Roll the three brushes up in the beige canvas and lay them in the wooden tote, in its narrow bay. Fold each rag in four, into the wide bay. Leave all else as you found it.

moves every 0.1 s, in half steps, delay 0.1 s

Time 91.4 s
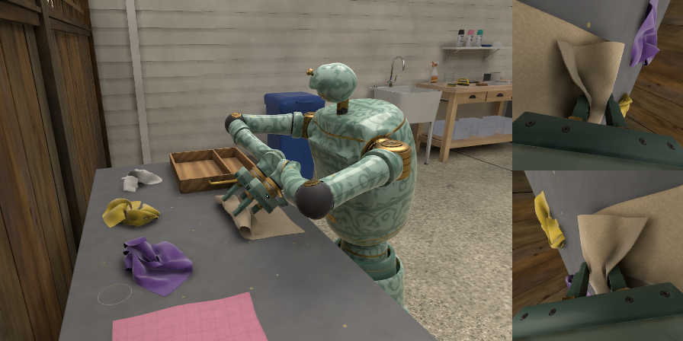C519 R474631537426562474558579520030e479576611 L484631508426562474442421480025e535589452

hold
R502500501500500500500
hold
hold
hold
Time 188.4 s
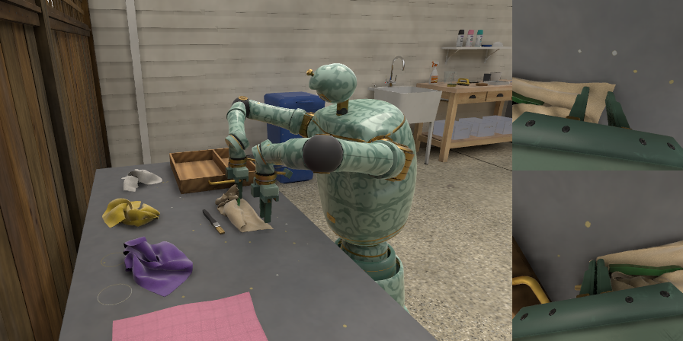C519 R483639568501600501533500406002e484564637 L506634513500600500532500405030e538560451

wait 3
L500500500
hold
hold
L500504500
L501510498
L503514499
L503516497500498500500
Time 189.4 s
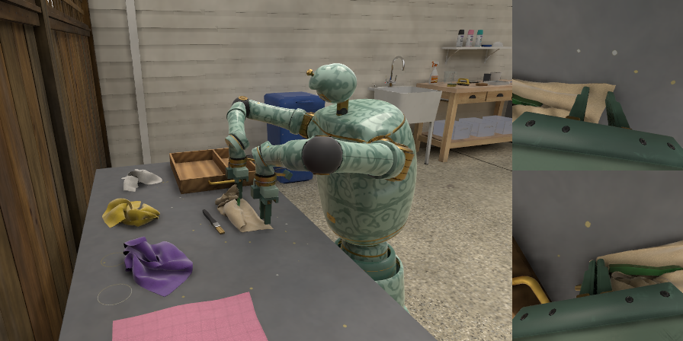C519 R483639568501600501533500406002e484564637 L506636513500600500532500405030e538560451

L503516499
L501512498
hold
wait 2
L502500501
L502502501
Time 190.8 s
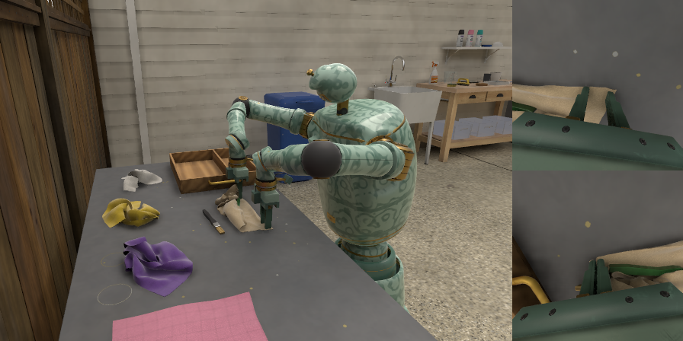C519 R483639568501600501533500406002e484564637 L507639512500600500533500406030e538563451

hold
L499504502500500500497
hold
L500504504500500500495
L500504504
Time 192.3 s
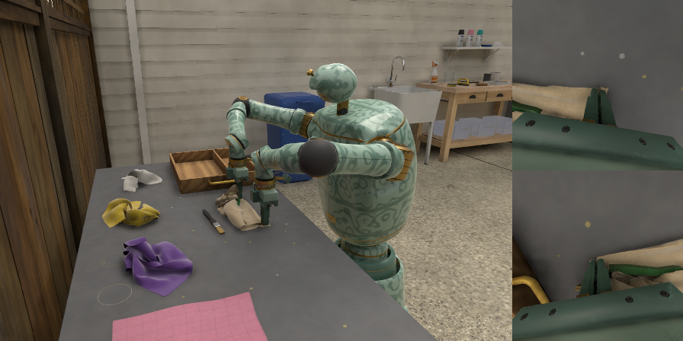C519 R483639568501600501533500406002e484564637 L506639515500600500534500406002e536563453

hold
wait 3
R502500501 L500500500
R504494501497500501500 L500492500499502502500
R506482500497500503500 L500480500500502504500
R508468501498502506500 L500468500500500504500
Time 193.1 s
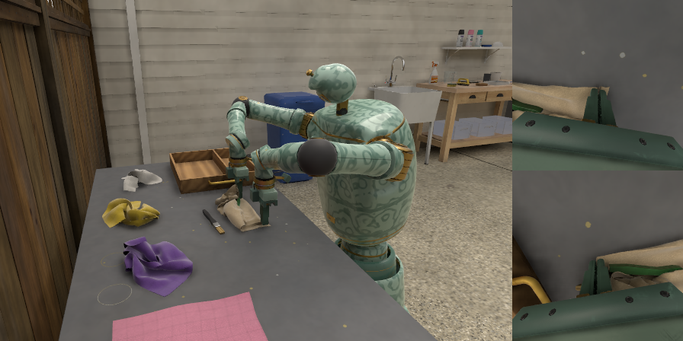C519 R483638568500600500533500406002e484564638 L506638515500600500533500406002e536562453

R508458501498502506500 L501460498498500506500
R510456502498500506500 L499456497498500506500
R510454502497500507500 L498454499498500506500
R509454499497500507500 L499454497497500507500
R507454498497500507500 L499454497496500509500
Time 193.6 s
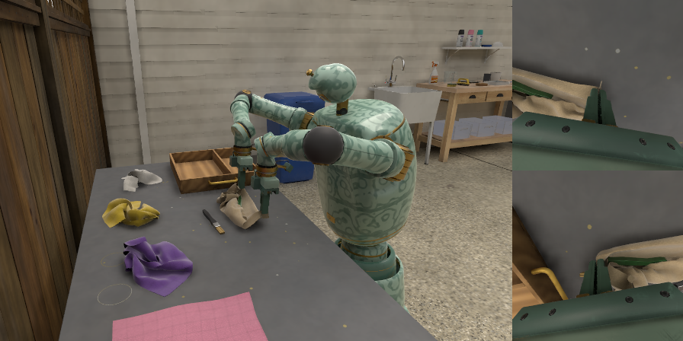C519 R485627569494600497533499405002e487558641 L505627515494600499533501406002e539555453

R504452500499500508500 L501452498496500509500
R503452499498500510500 L503452499496500509500
R503452499496500509500 L503452499496500509500
R503452499496500509500 L501454498496500509500
R501452498496500509500 L501452498496500509500
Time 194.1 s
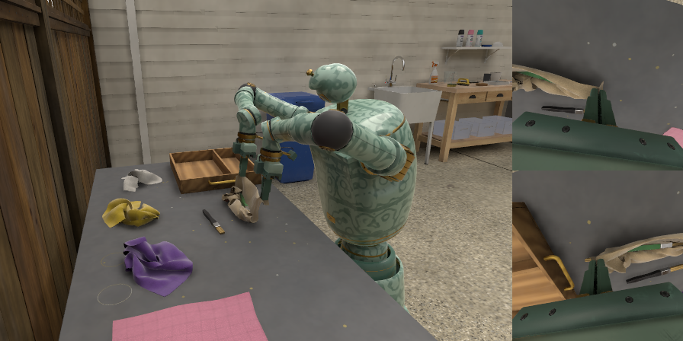C519 R486615568486599494533499406002e490550643 L505615514485599496533501406002e543546453

R501452498496500511500 L501452498496500509500
R503452499496500511500 L501454498496500511500
R503452499498500512500 L503452499496500511500
R501452498498500510500 L503452499496500509500
R501452498496500509500 L501452498496500509500
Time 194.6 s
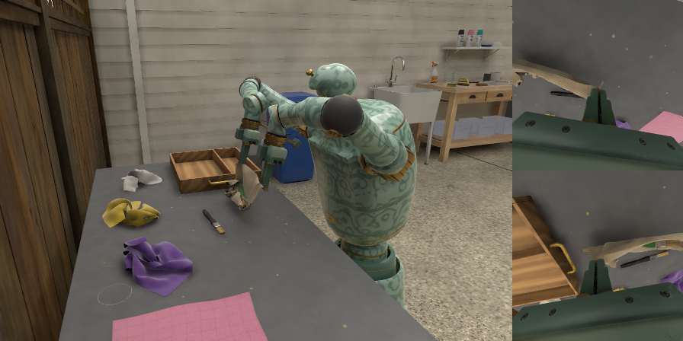C519 R486603568476597491533500406002e494544645 L505602514476597492533500405002e549538454

R501452498496500509500 L501454498496500509500
R503458499496500509500 L500458500496500509500
R503462499497500507500 L501462498496500509500
R500472500498500506500 L503474499
R500482500 L502482501499500504500
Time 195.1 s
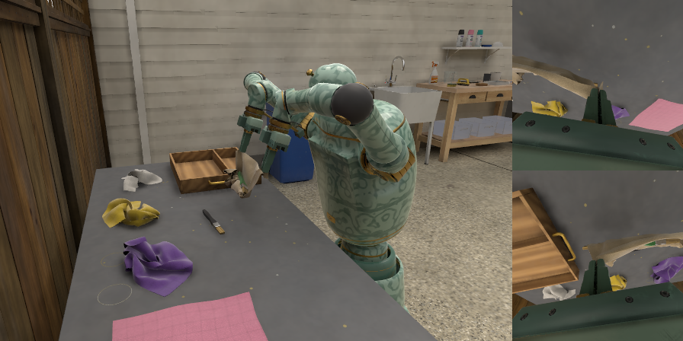C519 R486591568469594488533499406002e499538646 L506591513468594489533500405002e555531455

R500492500499500502500 L500492500
hold
hold
hold
hold
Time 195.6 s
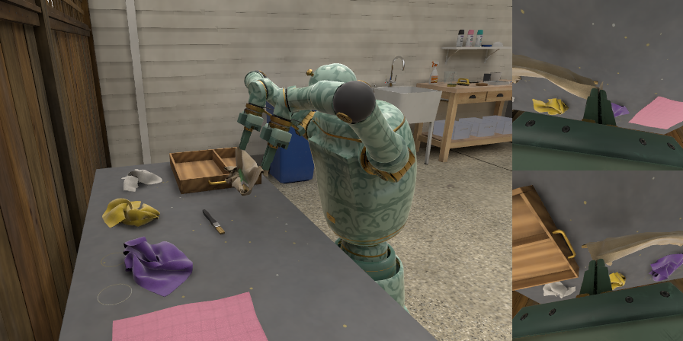C519 R486590568468594488533499406002e499537646 L505590513468594489533500405002e555530455

hold
hold
hold
hold
R503502497 L501502498e495508496
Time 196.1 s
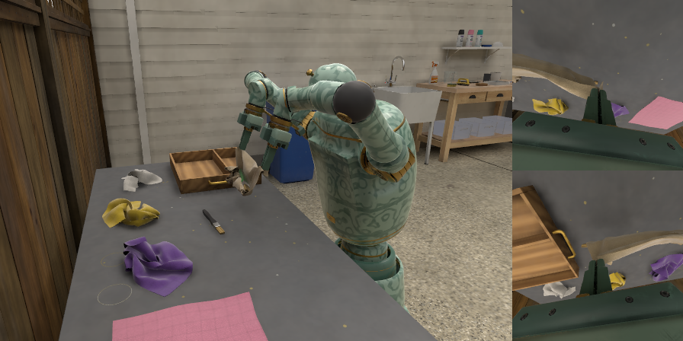C519 R486590568468594488533499406002e499537646 L505590513468594489533500405002e555530455

R503508493501500498500 L502506494501500498500
R503516486501500496500 L503514486501500496500
R503522482502500494500 L503522480502500494500
R505526476502500494500 L505528476502500494500
R505530474502500494500 L505530474501500492500
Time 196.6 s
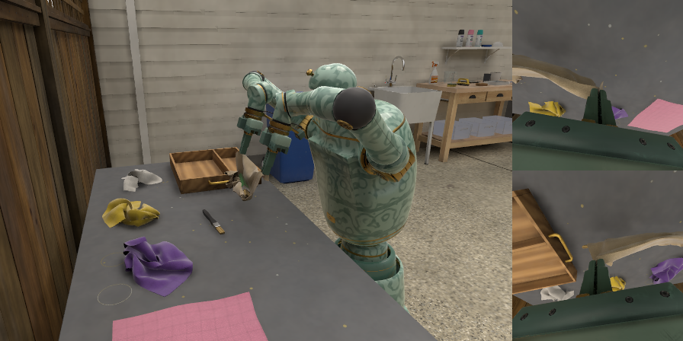C519 R487594564471595489533500406002e497538643 L506594510470595490532500405002e555533452

R506532472502500494500 L506532472501500492500
R506534472503500493500 L506532472503500493500
R506534472503500493500 L505532474503498493500
R507532475503500493500 L505534474501498492500
R508534479503500493500 L506534479501500492500
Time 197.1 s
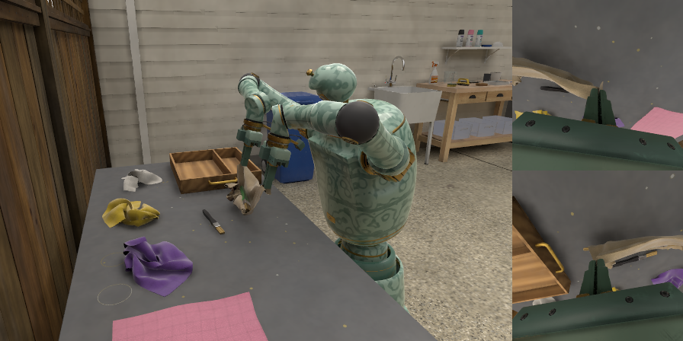C519 R488603557477597493533501406002e493539633 L507603503478597492533500406002e555540446

R508536484501500492500 L510534485503500493500
R512538492501500492500 L514538492503500493500
R515538499504500491500 L515540499504500491500
R518540503504500491500 L516540504504500491500
R519540505504500491500 L518540504504500491500
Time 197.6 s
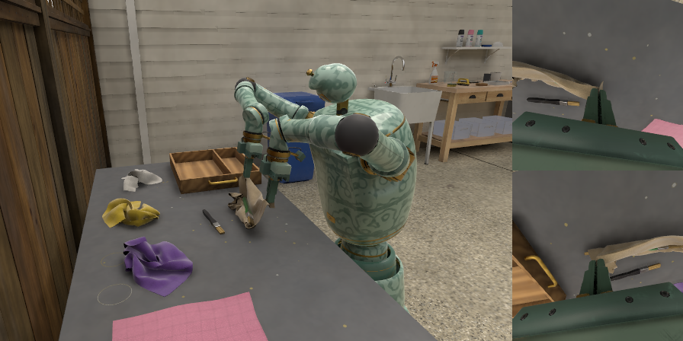C519 R491613554485599495533501406002e489543627 L510613500485599495533500406002e555546442

R521538508502500490500 L521538506503500493500
R522538508501500492500 L522536508503500493500
R524538509503500493500 L526536510503500493500
R529536509503500493500 L527536508503500493500
R529534509502500494500 L529534509502500494500
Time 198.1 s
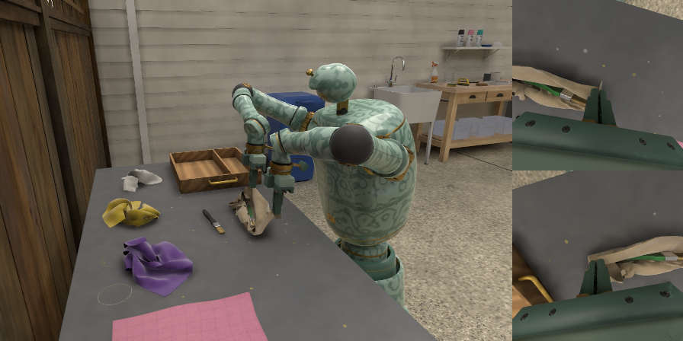C519 R496624556492600498533500406002e486549626 L515623502492600497533500406002e552552441

R529534509502500494500 L529534509502500494500
R529532509502500494500 L528532511502500494500
R528534511502500494500 L529534509502500494500
R524530509500500494500 L527530508502500494500
R523526507500500494500 L521524508502500494500
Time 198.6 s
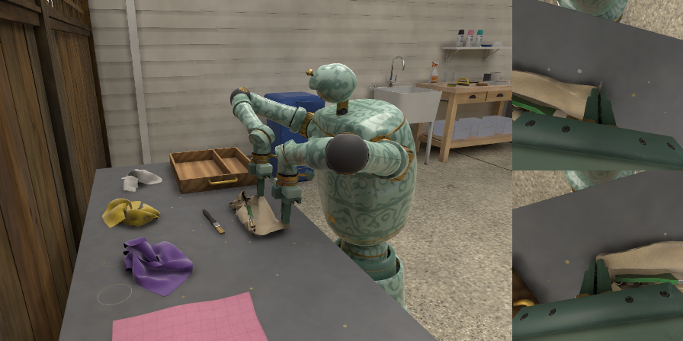C519 R504633559497600500533501405002e484553624 L522633505497600499533500406002e550556441

R517518506 L515518506
R511510504 L511512504
R506504502
hold
hold
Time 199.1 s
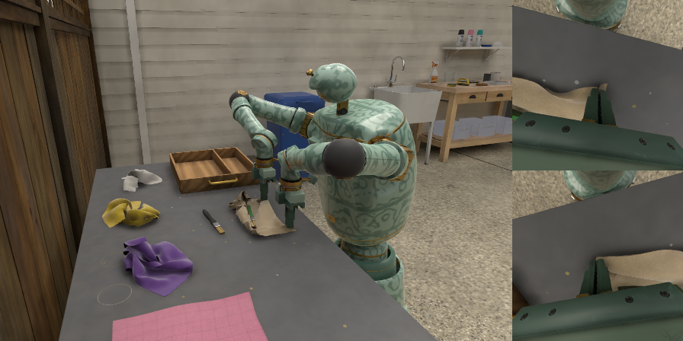C519 R507636560500600500533500405002e483556623 L525636506499600500533500406002e549559441

hold
R500498500500500500528
hold
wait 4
R500492500
R500484500
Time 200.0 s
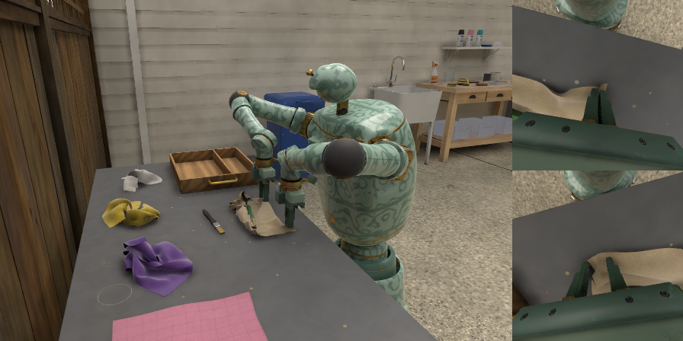C519 R506636560500600500533500405030e483556623 L525636506499600500533500406002e549559441

R500470500500498500500
R499462502500494500500
R495458502500486500500
R490464505501480498503
R483472504500472500500
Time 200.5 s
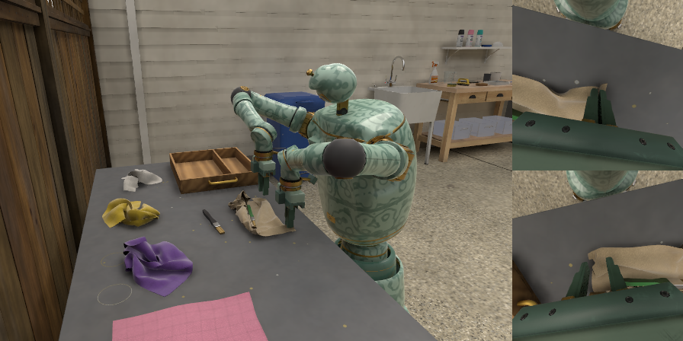C519 R506629560500600500537500407030e485552626 L525636506499600500533500406002e549559441

R481480506502466501505
R481486506502462501500
R481486506500462500500
R480486507500462500500
R480486507500462500503
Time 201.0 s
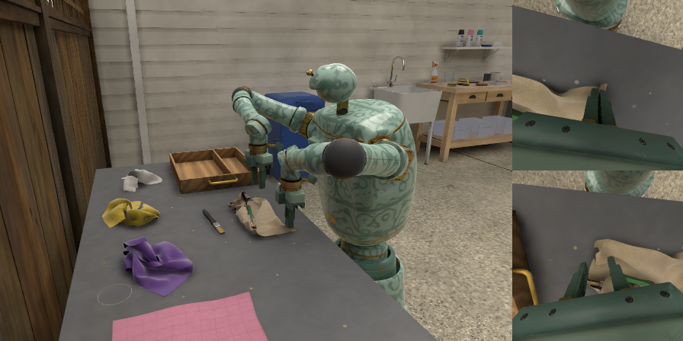C519 R501624561500600500563500423035e485553630 L525636506499600500533500406002e549559441

R480486507499462502500
R480486507499462502500
R480486507500462500500e498520512
R481486506500462500503e498518512
R481486506500462500500
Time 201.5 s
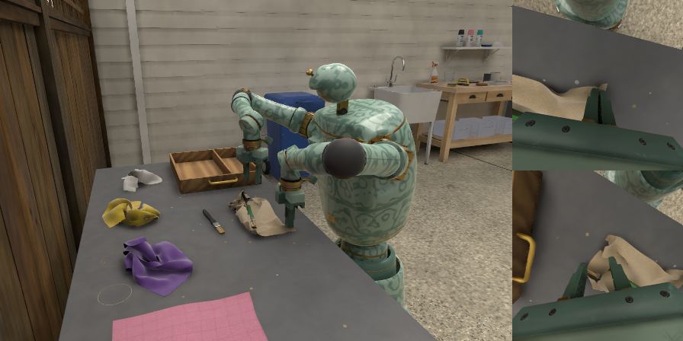C519 R495620563500600500586500449038e485556634 L525636506499600500533500406002e549559441

R480486507501462503500
R480486507501462503500
R481486506500464500503
R483488506500466500500
R485490505499472502500
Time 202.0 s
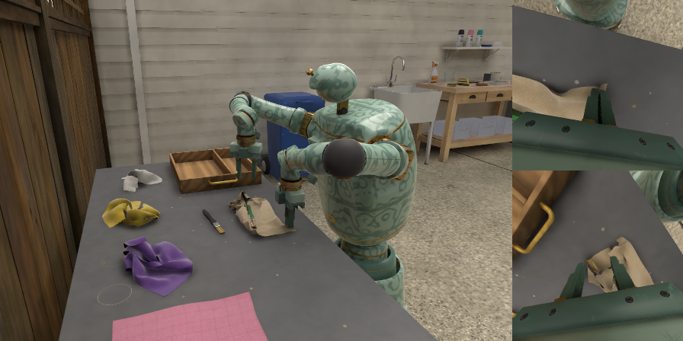C519 R489616565500600500599500485044e485559637 L525636506499600500533500406002e549559441

R490492503500480500500
R493494502500486500500
R497496501
hold
hold
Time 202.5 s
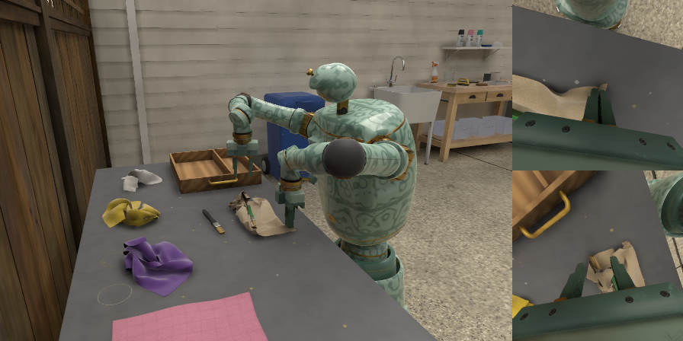C519 R487615565500600500600500499044e485560637 L525636506499600500533500406002e549559441

hold
R502502494
R505506487500498500496
R508512473500494500500
R510516461500492500493
R512520451500492500495
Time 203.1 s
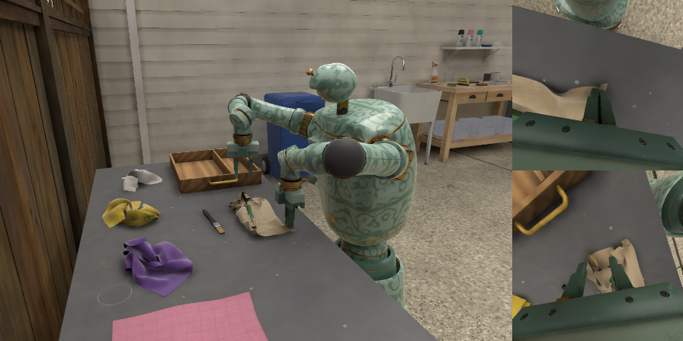C519 R488616562500600500600500501040e484561634 L525636506499600500533500406002e549559441

R514524445500490500494
R514526441500490500500
R515526444500490500496
R513522447497490501500
R512518457497492501500
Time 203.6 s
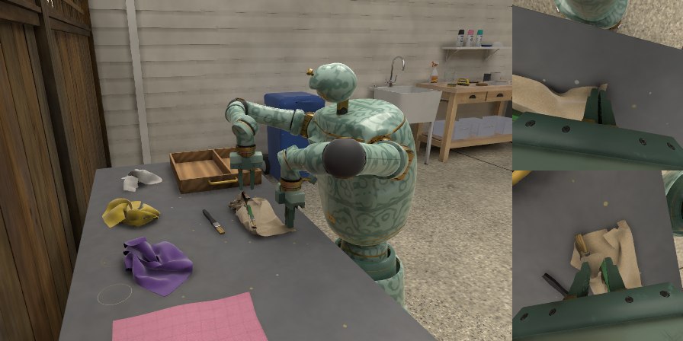C519 R491622548500600501600500510027e480564619 L525636506499600500533500406002e549559441

R508512469
R505508481500496500500
R504504491
hold
hold
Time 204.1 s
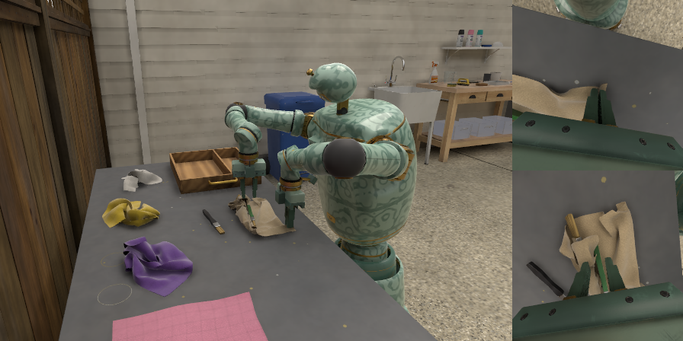C519 R493626541500600501599500515027e480566611 L525636506499600500533500406002e549559441

hold
R498498506
R492500514
R486500527500498500500
R481502538498496499500
R475502548498494499500
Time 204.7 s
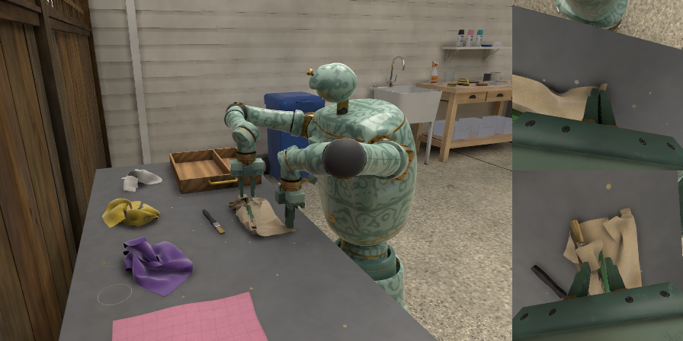C519 R491626544500600500599500515027e480566615 L525636506499600500533500406002e549559441

R471504553500494500500
R473506550500494500500
R477508545
R484514532499496502500
R490520520
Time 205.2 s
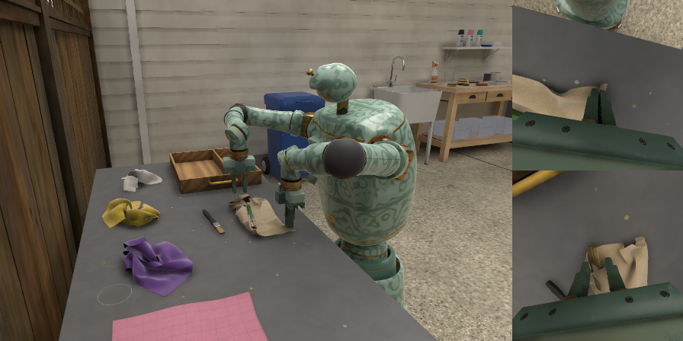C519 R484628557500600499598500520027e481570628 L525636506499600500533500406002e549559441

R496524509
R499522504
R502518501
R502510501
hold
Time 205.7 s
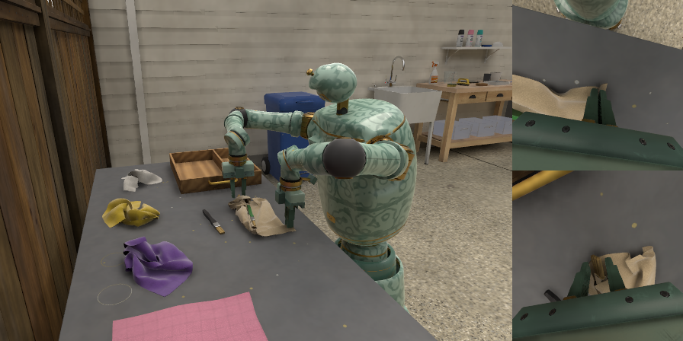C519 R483633558500600499598500521027e481574631 L525636506499600500533500406002e549559441

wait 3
R500502500
R500504500503500499500
R500506500
R503508499
R503508499e498514499
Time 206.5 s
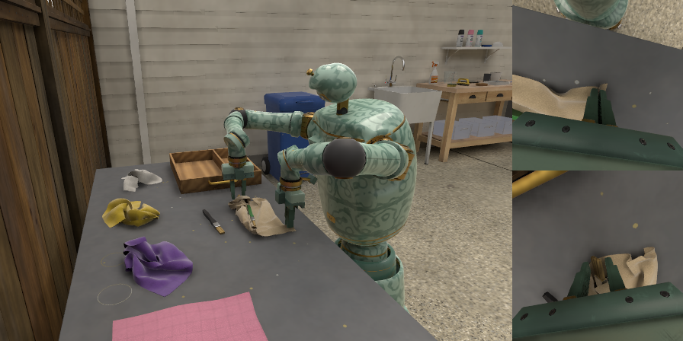C519 R483635558500600500598500521027e481575630 L525636506499600500533500406002e549559441

R502506501
R500504500
hold
hold
hold
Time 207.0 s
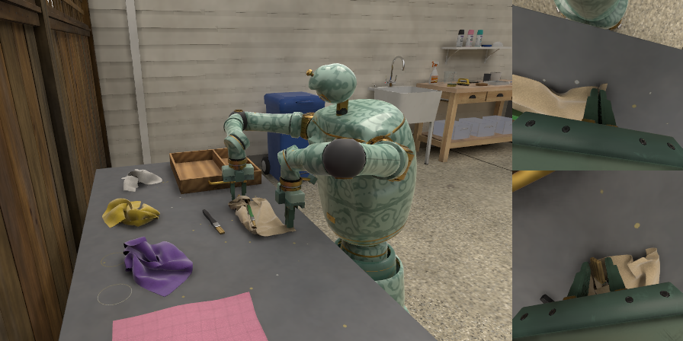C519 R483636558500600500598500521027e480577630 L525636506499600500533500406002e549559441

R502498501500500500493
hold
R502498501500500500493
R499500502
R500500500500500500495
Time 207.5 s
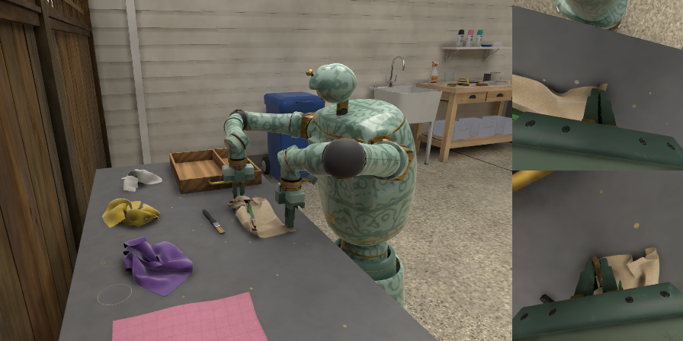C519 R483636558500600500598500521013e480577630 L525636506499600500533500406002e549559441

hold
R502498501500500500497
hold
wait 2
L501500498
R500498504 L500498494
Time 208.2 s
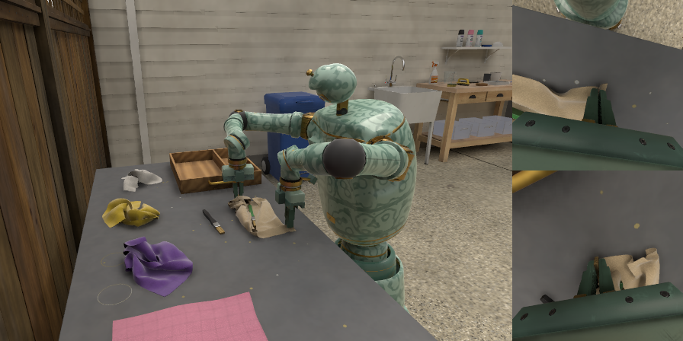C519 R483636558500600500598499521007e480577630 L525636506499600500533500406002e549559441

R500498506 L502498490
R499498508 L502498488
R499498508 L501500487
R498498510 L500500489
R498498510 L500498489
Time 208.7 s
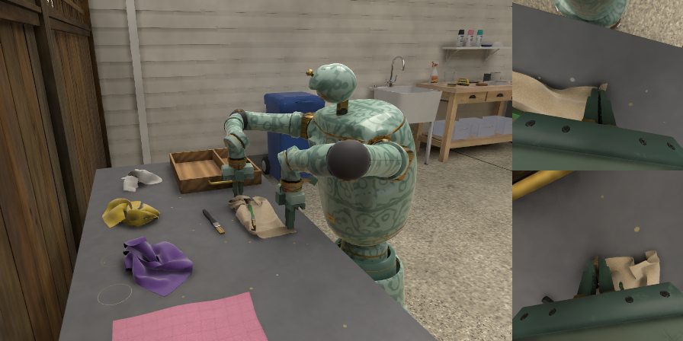C519 R483636560500600500598499521007e481577632 L525636503499600500533500406002e551560439

R500498511 L501498487
R501498509 L501498487
R499498508 L502498490
R499496508 L502498490
R499496508 L501500487
